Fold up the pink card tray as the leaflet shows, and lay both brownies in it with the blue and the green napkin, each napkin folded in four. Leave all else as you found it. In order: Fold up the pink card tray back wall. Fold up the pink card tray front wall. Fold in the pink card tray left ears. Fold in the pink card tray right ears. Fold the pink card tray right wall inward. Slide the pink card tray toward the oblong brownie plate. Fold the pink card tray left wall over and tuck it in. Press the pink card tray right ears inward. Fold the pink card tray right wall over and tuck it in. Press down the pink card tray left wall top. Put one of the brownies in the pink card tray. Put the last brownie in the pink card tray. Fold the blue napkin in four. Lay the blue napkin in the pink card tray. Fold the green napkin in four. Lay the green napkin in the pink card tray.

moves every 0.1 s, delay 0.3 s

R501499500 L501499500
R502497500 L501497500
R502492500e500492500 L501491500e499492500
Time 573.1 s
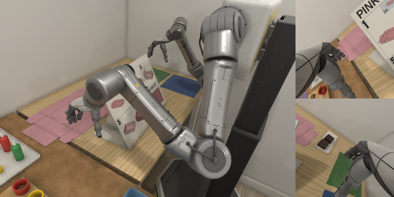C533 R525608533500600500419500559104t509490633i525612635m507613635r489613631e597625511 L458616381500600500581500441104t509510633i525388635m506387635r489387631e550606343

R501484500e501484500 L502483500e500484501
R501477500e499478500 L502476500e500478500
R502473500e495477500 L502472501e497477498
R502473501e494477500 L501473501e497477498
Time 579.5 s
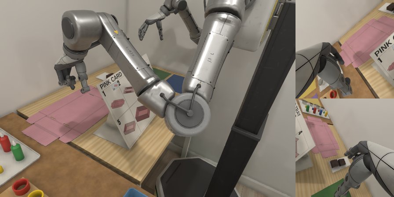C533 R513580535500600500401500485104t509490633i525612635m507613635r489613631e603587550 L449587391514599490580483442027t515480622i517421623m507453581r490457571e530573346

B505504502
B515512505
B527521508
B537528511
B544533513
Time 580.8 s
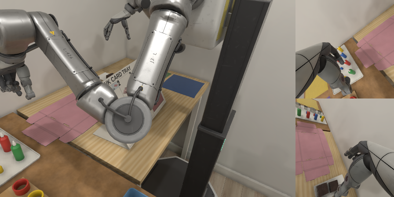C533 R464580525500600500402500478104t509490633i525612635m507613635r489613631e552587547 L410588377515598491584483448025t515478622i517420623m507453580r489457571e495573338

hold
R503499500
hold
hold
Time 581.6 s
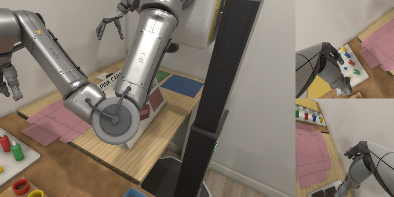C533 R456580523500600500403500477104t509490633i525612635m507613635r489613631e544587546 L404587375515599491584483449025t515478622i517420623m507453580r489457571e489573337

hold
R499500499
R494501492500497501500e495497502
R487503478500491502500e490494505
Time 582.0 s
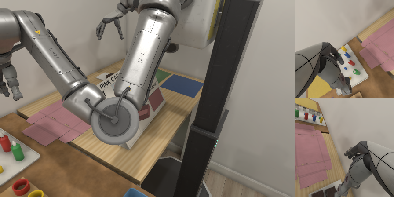C533 R457580523499600500403500477104t509490633i525612635m507613635r489613631e544587546 L405587375514599491584483449025t515478622i517420623m507453580r489457571e489573337

R479508461500485503500e483489508
R474514446500480503500e477484510
R474522436499477503500e473480512
R478531432499475502500e471476514
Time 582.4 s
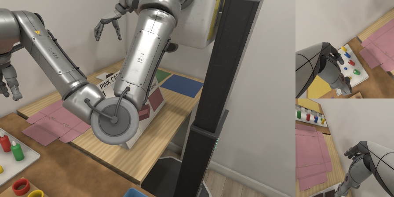C533 R454581519499600500404499471104t509490633i525612635m507613635r489613631e542586547 L404587375515599491584483449025t515478622i517420623m507453580r489457571e489573337

R486541435498475501500e471473515
R494548446498478500500e472471515
R500551461499482499500e475472514
R503550476500485499500e477472512
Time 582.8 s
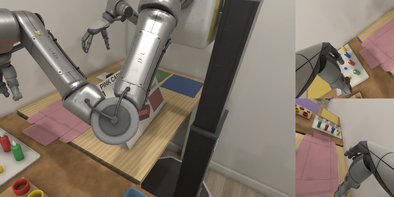C533 R442590494496600500418497443104t509490633i525612635m507613635r489613631e531578552 L404587375515599491584483449025t515478622i517420623m507453580r489457571e489573337

R504545490500489499500e481475510
R504537500500493499500e486479508
R504525504500496499500e490485505
R503512503e494492503
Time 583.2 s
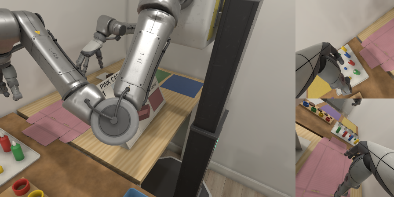C533 R440608477498600499435498424104t509490633i525612635m507613635r489613631e520566557 L404587375515599491584483449025t515478622i517420623m507453580r489457571e489573337

R502504501e497497501
Re498499499
hold
hold
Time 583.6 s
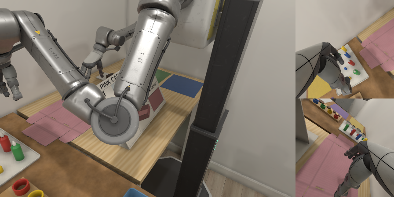C533 R441623477500600500443500418104t509490633i525612635m507613635r489613631e516559560 L404587375515599491584483449025t515478622i517420623m507453580r489457571e489573337

L501499501
R501499501500499500500 L499500506
L496503515501500500500e490499503
R501499501500500500500 L491507526502500499500e485499505
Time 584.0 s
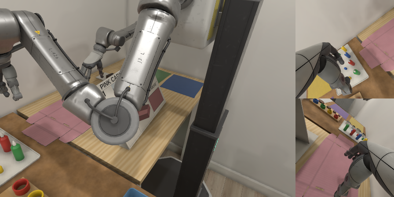C533 R441623476500600500443500418104t509490633i525612635m507613635r489613631e516559560 L404587375515599491584483449025t515478622i517420623m507453580r489457571e489573337

R502499500 L487510537503501499500e478498508
L484512548504501498500e473498511
L484515556504501498500e469496514
L485518562503500499500e466495516
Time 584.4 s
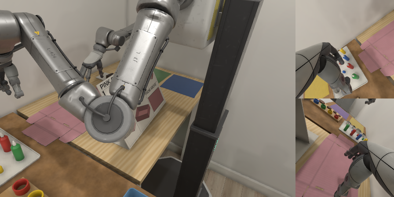C533 R441623477500600500443500418104t509490633i525612635m507613635r489613631e515559560 L402589381515598492584483449025t515478622i517420623m507453580r489457571e486573338

L487520566502500499500e464493517
L490522566502500499500e462490518
L493524563501500499500e463487518
L496526558e464485518
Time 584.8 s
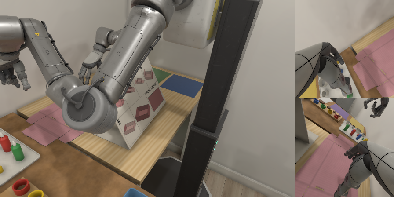C533 R441623477500600500443500418104t509490633i525612635m507613635r489613631e515559560 L394597407519598496583482447025t515478622i517420623m507453580r489457571e473572343

L498526550500499500500e466483517
L499526541499499501500e468482516
L499525532498499502500e471482515
L500523523498499502500e475482513
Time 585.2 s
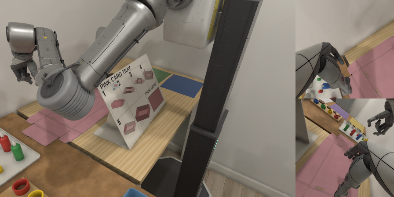C533 R441623477500600500443500418104t509490633i525612635m507613635r489613631e515559560 L391608432521598496582480447025t515478622i517420623m507453580r489457571e458566351

L499521515498498502500e479483511
L499518510498498502500e482485510
L499514505498499502500e486488508
L499509503e490491506
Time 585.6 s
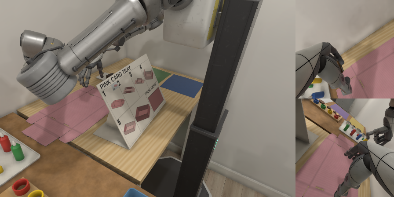C533 R441623477500600500443500418104t509490633i525612635m507613635r489613631e515559560 L390619444520598492583479449025t515478622i517420623m507453580r489457571e446559357

L499505501499499501500e493494505
hold
hold
hold
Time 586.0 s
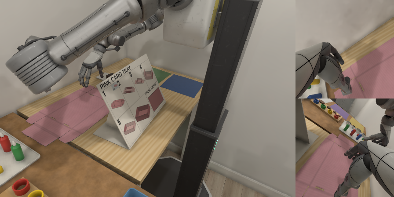C533 R441623476500600500443500418104t509490633i525612635m507613635r489613631e515559560 L389625446518598490585479451025t515478622i517420623m507453580r489457571e440553359

R498510499500499500500 L500509503
R496520497500498500500 L497519507
R494526496500497500500 L495524509
R494525497 L495523509
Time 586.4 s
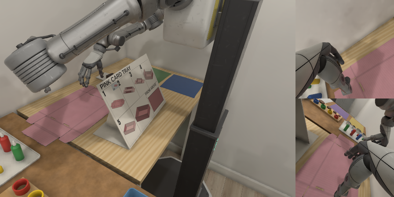C533 R441623476500600500443500418104t509490633i525612635m507613635r489613631e515559560 L389625446518598490585479452025t515478622i517420623m507453580r489457571e439552360

R494525497500498501500 L496523509
R495524496500497501500 L496522509
R495524496500497501500 L496522509
R495525497500498500500 L495522509
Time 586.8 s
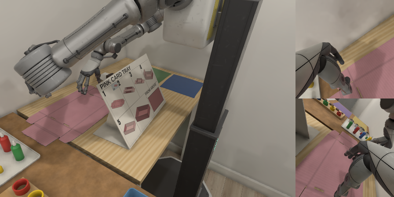C533 R438633475501600500446500416104t509490633i525612635m507613635r489613631e513562555 L387634449519598490585479452025t515478622i517420623m507453580r489457571e440558365

R495525496500498500500 L495523509
R494523497500498501500 L496522508
R497517498500498501500 L499517505
R500511499 L501511502
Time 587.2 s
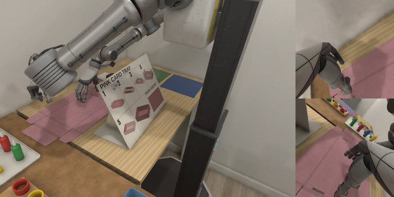C533 R435645473501600500449500414104t509490633i525612635m507613635r489613631e511564549 L384646453519598490585479452025t515478622i517420623m507453580r489457571e441563373

R502507500 L501508500
R502506500 L502507500
R502504500 L502504500
R502501500 L501501500
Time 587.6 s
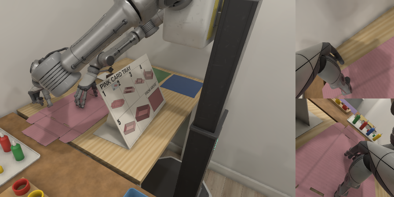C533 R434652473500600500451500413104t509490633i525612635m507613635r489613631e509566543 L383653455518598490585479452025t515478622i517420623m507453580r489457571e442567378

hold
hold
hold
hold
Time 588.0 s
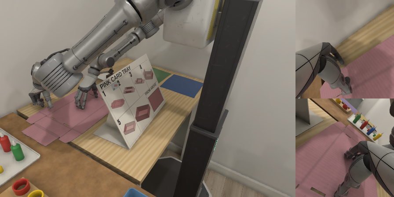C533 R434654472500600500451500413104t509490633i525612635m506613635r489613631e509567542 L383655455518598490585479452025t515478622i517420623m507453580r489457571e442568379

hold
L501498500
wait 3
R501501500 L502500500
R501502500m501500500 L503501499
R502503500 L504502499
R502504500m501501501 L503502499
hold
hold
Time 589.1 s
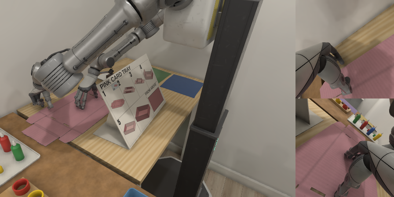C533 R434654472499600500451499413104t509490633i525612635m506612635r489613631e509567542 L383655455518598490585479452025t515478622i517420623m507453580r489457571e443568379

L501499500
hold
Rm500502501
L503500499
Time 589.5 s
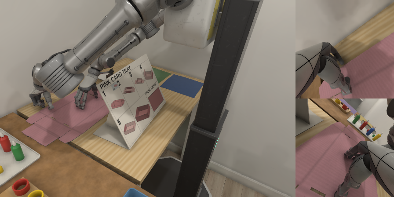C533 R434654472499600499451498413104t509490633i525612635m507612635r489613631e509567542 L384656454518598490585479452025t515478622i517420623m507453580r489457571e443569379

L504500498i500500501
Rm500503501 L504500498
L504500499
L504500499
R502504501502500498500 Le498498501
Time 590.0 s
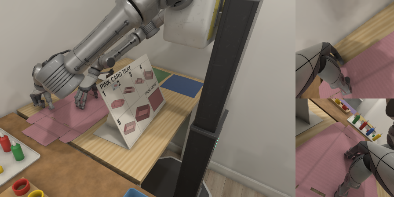C533 R434654472498600498451498413104t509490633i525612635m506612635r489613631e509567542 L384656454518598490585479452025t515478622i517421623m507453580r489457571e443569378

L503501498
L504501498
Rm500503500 Li500501500
hold
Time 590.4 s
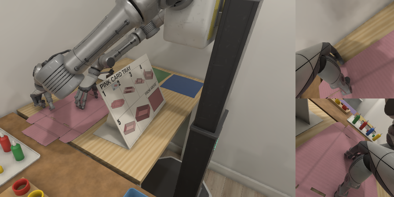C533 R434654472499600498451498413104t509490633i525612635m506612636r489613631e509567542 L385656454518598490585480452026t515478622i517420624m507453580r489457571e444569377

Li500503499
hold
Li500504499
L502499499
L502497499
L502496500i501505500
Rm500502501 L502496500
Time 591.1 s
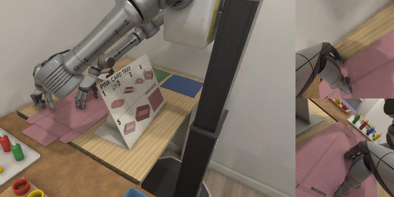C533 R434654473499600498451498413104t509490633i525612635m507613635r489613631e509567542 L385656454518598490585480452026t515478622i516418623m507453580r489457571e444568377

L502495500
L503494500i501506499
L503493500
Rm499501501 L502493500i500499500
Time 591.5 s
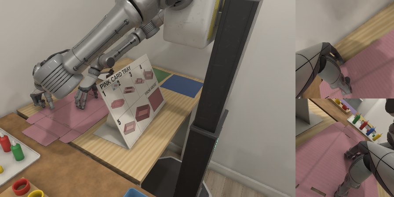C533 R434654472499600498451498413104t509490633i525612635m507613635r489613631e509567542 L385655453518598490585479452026t515478622i517419624m507453580r489457571e443568376

L501494500i499497500
L502494499i499497500
L502493499
L503493499
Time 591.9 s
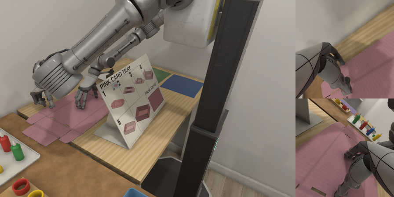C533 R434654472499600498451498413104t509490633i525612635m507614635r489613631e509567542 L386652453518598490585479452024t515478622i517423623m507453580r489457571e443567375

L503495500
Rm499501501
hold
Rm499500501
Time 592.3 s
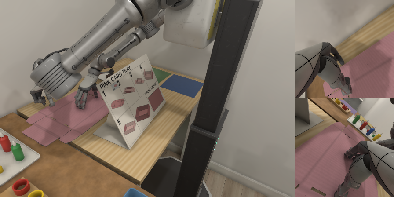C533 R434654472499600498451498413104t509490633i525612635m507613635r489613631e509567542 L387650453518598490585479452025t515478622i517421623m507453580r489457571e443566373

hold
hold
hold
L500500501
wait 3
R501496500 L498499494499500498500t500502500i500498500
R502490503 L494498489498500497500
R507489513500500500500m500499500 L491497486498500496500t500503500i500497500
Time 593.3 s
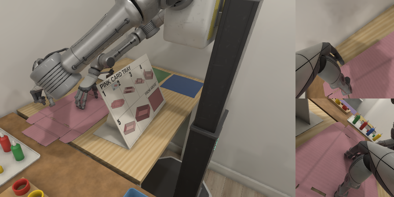C533 R434654472499600498451498413104t509490633i525612635m506613635r489613631e509567542 L387650453518598490585479452025t515478622i517421623m507453580r489457571e443566374

R514493525497500501500m501499499 L492497486498500496500
R518496532496500502500 L493497487498500497500t499503502i499497502
R519497533496500502500 L493497488497501497500t500501501i500499501
R518497532496500502500 L492497487497501496500t500502502i500497503
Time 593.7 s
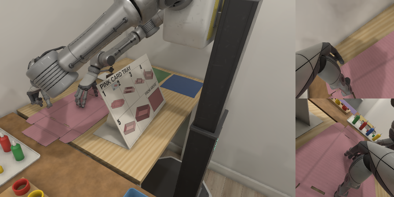C533 R435651474499600499451499413104t509490633i525612635m506613636r489613631e510566546 L384650449522597488584475452028t515480622i517418623m507453580r489457571e441564373

R517497531496500502500 L491498486498500496500i500499502
R517497532496500502500 L491498486498500496500t499503503i500497503
R517497531496500502500e515487525 L493498486498500497500i500499501
R518497531495500502500 L493497487498500497500t499505503i500497503
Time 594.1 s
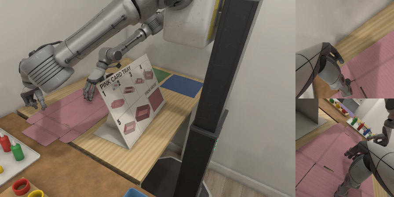C533 R442650487496600493451492413104t509490633i525612635m507613635r489613631e520564558 L381649443527595484582469452032t514482624i516415625m507453580r489457571e438560373

R517498530496500502500 L492497487498501496500t500501501i500499501e491491507
R511501519 L492497487498501496500t499503503i500497504
R505504507499500500500 L492499487497500497500t500501502
R501505500 L496503492498500498500i500498502
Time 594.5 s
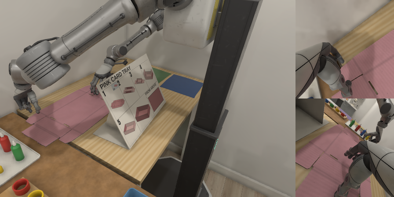C533 R448649500492599487452485414104t509490633i525612635m507613635r489613631e528560569 L377649437532593482580463453037t513486627i516412629m507453580r489457571e436558373

R501505499 L500507497t500501501
hold
L502501500
Lt500501500
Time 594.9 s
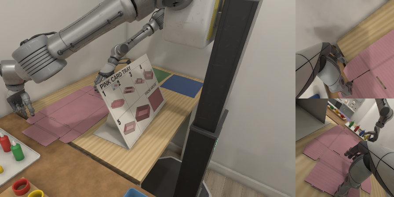C533 R451651505491598485452482414104t509490633i525612635m507613635r489613631e531559572 L374649432537591479578458454041t513488630i516409632m507453580r489457571e434555375

hold
hold
hold
hold
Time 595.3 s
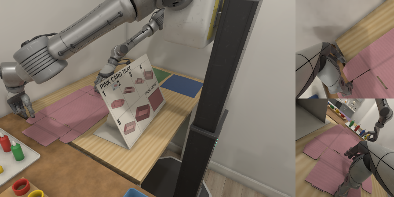C533 R451651505492598485452483414104t509490633i525612635m507613635r489613631e531560571 L374651432537591478578458454042t512489630i516409632m507453580r489457571e434556376

R501498499
hold
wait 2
R502500500 L502502501
R502501500 L502506501
